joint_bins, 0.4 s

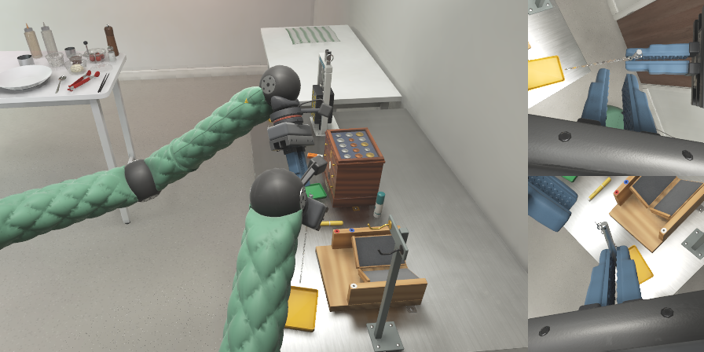R joints 77 7 -52 86 -117 81 17, 878 222 398, 37 57 -73, 78 -62 -8, 4. L joints 71 39 -31 85 -83 101 6, 882 283 433, 11 -66 -74, -63 -62 46, 15. Torso joints 699. Camera 707 -415 981, 11 80 -60, 99 -15 -1

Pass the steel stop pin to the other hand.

152 120 131 106 129 149 137 0 128 124 127 120 118 122 68 43 128
